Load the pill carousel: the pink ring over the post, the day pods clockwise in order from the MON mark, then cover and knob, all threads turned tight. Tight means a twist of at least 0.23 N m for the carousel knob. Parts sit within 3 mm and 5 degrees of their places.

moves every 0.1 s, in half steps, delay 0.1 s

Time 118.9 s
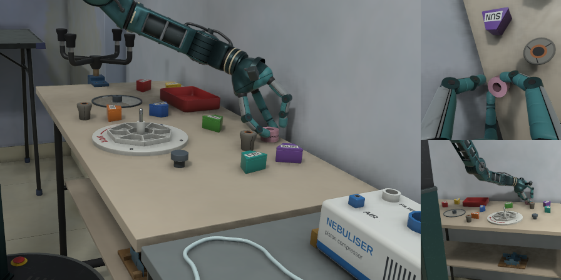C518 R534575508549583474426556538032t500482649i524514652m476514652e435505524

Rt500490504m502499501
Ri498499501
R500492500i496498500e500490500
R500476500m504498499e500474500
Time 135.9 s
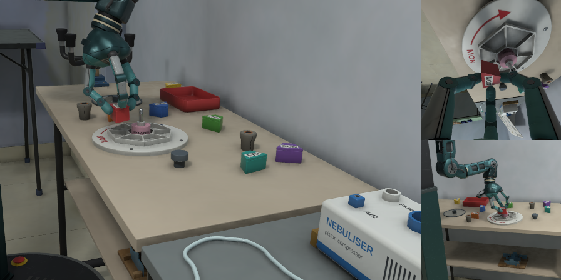C518 R451563492531589466594466499027t500474652i523513652m488507648e385498520

Ri489491495m502497498
Ri489491495m502497498
R500506500501500502500i489491495m502497498
R500512500i489491495m502497498
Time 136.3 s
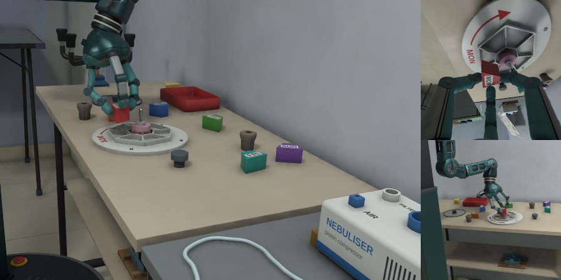C518 R452563492532589466594466499027t500474652i523513652m488507648e385498520

R502520499501500504500i489491495m502497498
R502526499502500506500i489491495m502497499
R502528499502498506500i489491495m502497499
R500524500i489491495m502497499
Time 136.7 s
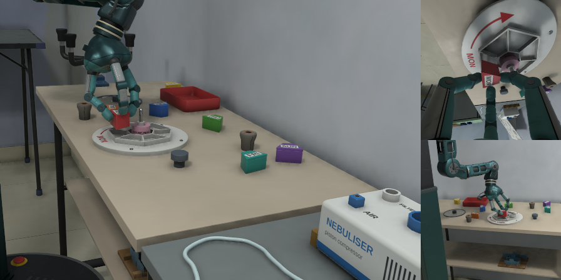C518 R452568492529590467595469499027t500474652i523513652m488507648e387498520

R500516500i489490495m502497498
R501510502i489490495m502497498
Ri489490495m502497498
R500502500i489490495m502497498
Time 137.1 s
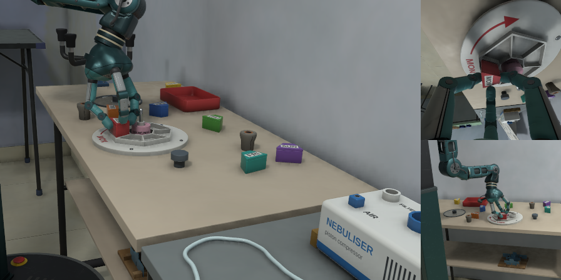C518 R452572492528590468595470499027t500474652i523513652m488507648e389498520

Ri489490495m502497498
Ri489490495m502497498
Rt500509497i491492496m502497499
Rt500504499i496496499m501499500
R500502500t500499500i501500500m499500500
Rm499501500
Rt500499500i502501500m498501500
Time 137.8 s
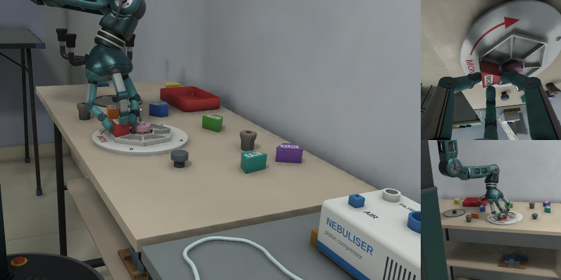C518 R452572492528590468595470500028t500473652i523513652m488507648e389498520

Rt500499499i502501500m497502500
Rt500496499i505503500m495503500
Rt500494500i507504501m488507503
Ri508505501m488507504
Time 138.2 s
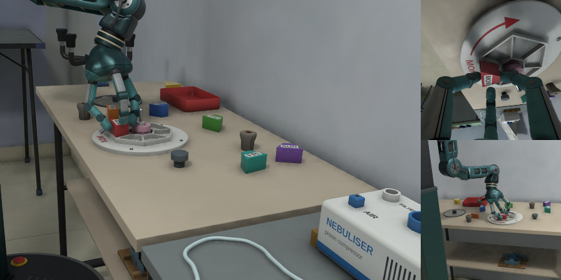C518 R452572492528590468595470500034t500470652i524514651m485509648e389498520

R500492500t500498501i509505502m489506504
R500480500i509505502
R501462502502506495500i507504501
R500444504506512487500t500499500i502501500m496502500
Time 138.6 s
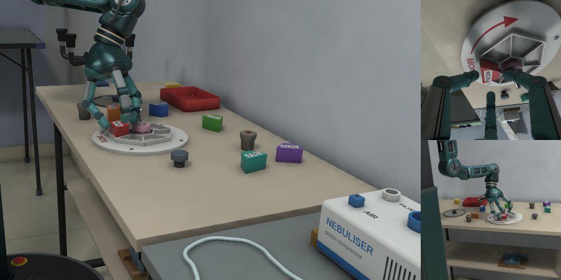C518 R452570492528590468595470500051t500466653i532518653m473515652e388498520

R493446520515524479500t500498500i498499500
R485458543527538476500i496498500
R481474566535548480500t500499500
R479490582539550489500
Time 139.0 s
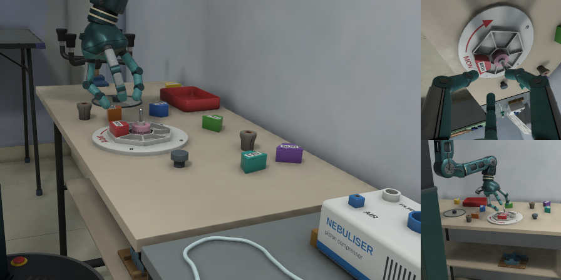C518 R450559497535589472589459479055t500465653i532519653m470517652e381498521

R478498591542552498500
R478500591543552506500
R479500588543550515500
R481500587542548524500
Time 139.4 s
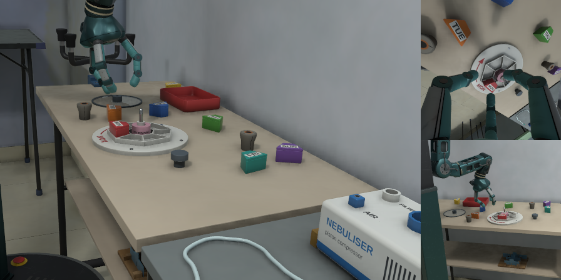C518 R445558516530595487570469436054t500465653i530518653m470518652e375497521

R482504580540546531500
R484510573539544534500
R491522553535540534500
R495532530528534532500
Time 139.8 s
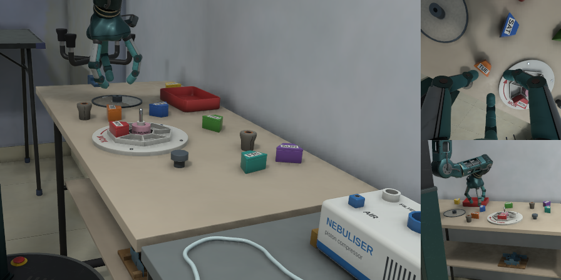C518 R441559534508599508546504411054t500465653i530518653m470518652e379498521

R499530513518522523500
R500520504509510512500
R500510500504504505500
hold
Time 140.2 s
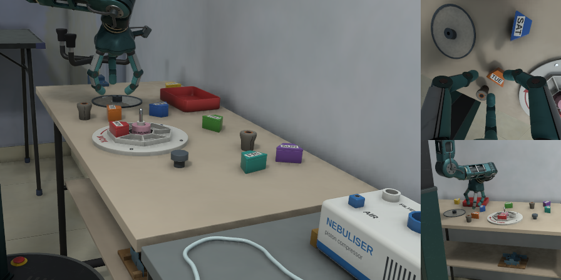C518 R440564539493597522527523407054t500465653i530518653m470518652e384498520

hold
R500506500
R499514498
R499526498
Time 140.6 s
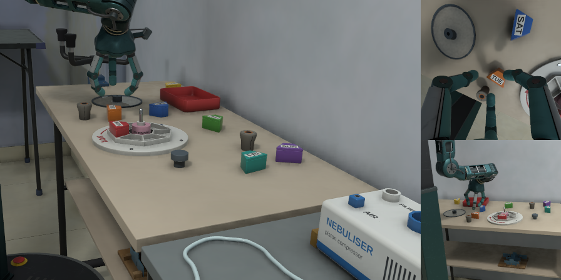C518 R439565539493597523526524407054t500465653i530518653m470518652e385498520

R500534500
R500534500
R500532500t500503500i497498500m502499500
R500524500t500509500i495497500m507496500
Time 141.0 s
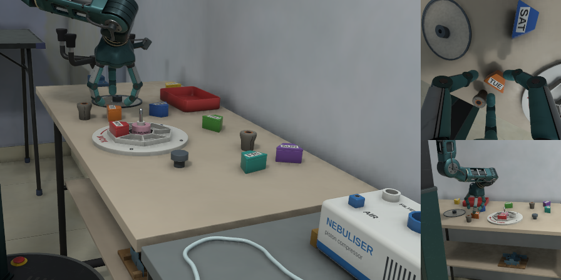C518 R439572539493597523526524407054t500465653i530518653m470518652e387498520

R500514500t500510500m509495500
Rt500505500i495497500m504498500
Rt500504500i495497500m504498500
Rt500502499i497498499m502499499
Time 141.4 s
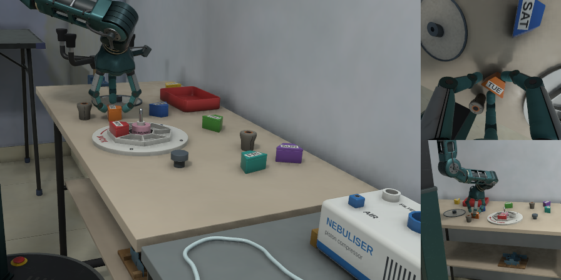C518 R439575539493597523526524407039t500474653i526515653m476514652e388498520

R500500500t500506498i493496497m507496498
Rt500509496i489494494m512493495
Rt500509496i487492494m514492494
hold
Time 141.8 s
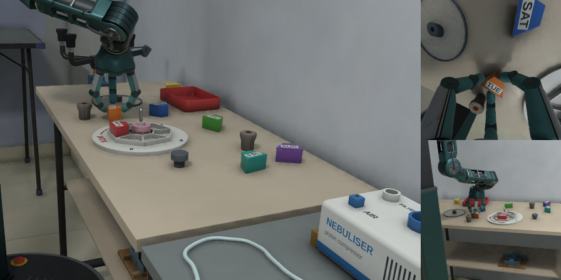C518 R439575539493597523526524407031t500481650i523513652m478513652e388498520

Rt500503499
Rt500501500
hold
R500498500
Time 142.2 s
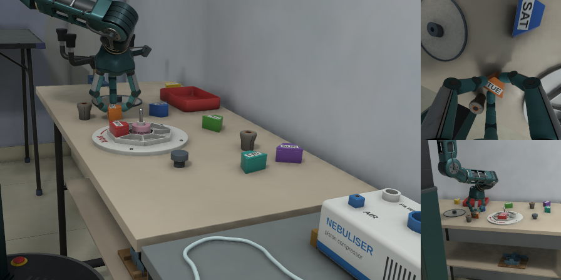C518 R439575539493597523526524407028t500485648i522513652m478513652e388498520

R500490500t500499501i489494496m512493495
R500478500m511494495
R500456500500504500500i490494496
R499436498500510500500t500499500i491495496m510495496
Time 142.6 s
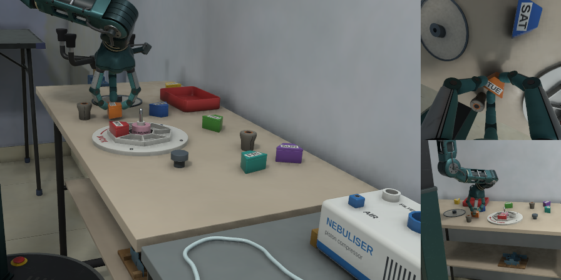C518 R439573539493597523526524407028t500484649i523513652m478513652e387498520

R501424491498520501500t500498501i492495497m508495497
R506424478498528501500t500497501i493496497m507496497
R518444454498534501500m508496497
R527468427498538501500t500493503i498499501m501499501
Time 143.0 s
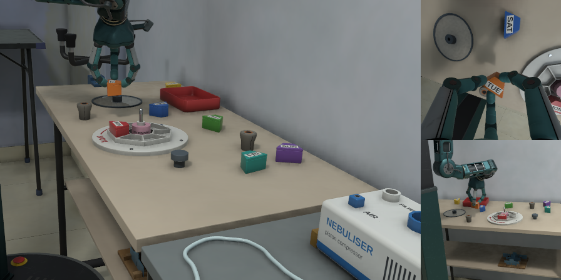C518 R440558536496597523513523404030t500482650i523513652m478513652e381498522

R536486406500540500500
R537498399500540500500
R536512406500538500500i496498499
R529522422500538500500m503498499
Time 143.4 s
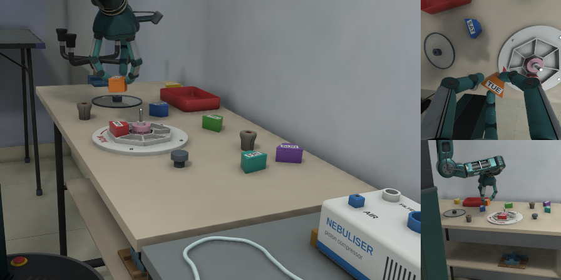C518 R447553518503597523485523404036t500476653i524514653m477514653e386498522

R519536450500534500500i495497499m504498499
R507544476500526500500
R503536492498516501500i495497498m505497498
R502522499497508499500
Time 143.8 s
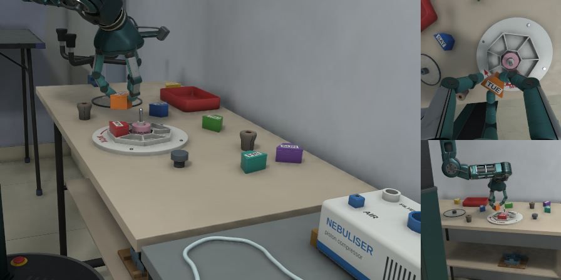C518 R452560506508597523462524411035t500476653i523513654m476514654e391498520

Rm506497498
Ri495497498m506497498
hold
Ri494497498m507496497
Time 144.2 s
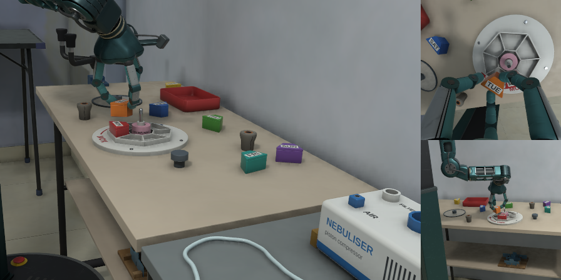C518 R452563506509597522459524412035t500476653i523513653m477513653e390498520

R500502500i494496497
R500506500503500501500
R499512498503502501500i493496497m507496497
R499520498504504500500
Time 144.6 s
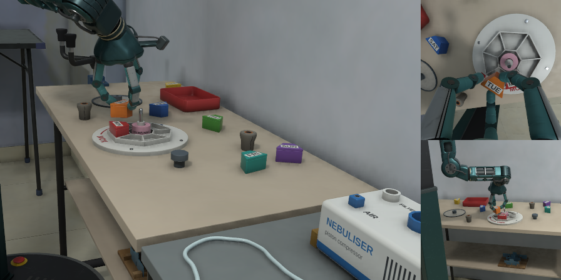C518 R452564506509597523459524412035t500476653i523513653m477513653e390498520

R499526498504504500500m508496497
R499526498504502500500i492496497
R500522500m508495497
R500516500i492495497
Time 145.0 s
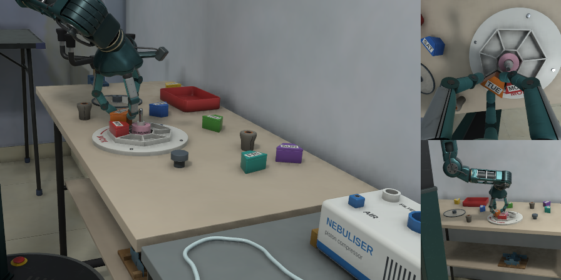C518 R452570506509596526457527414035t500476653i523513653m477513653e392498518

R500510500
R500504500500502500500i491495497
R500500500m509495497
Ri491495496m509495496
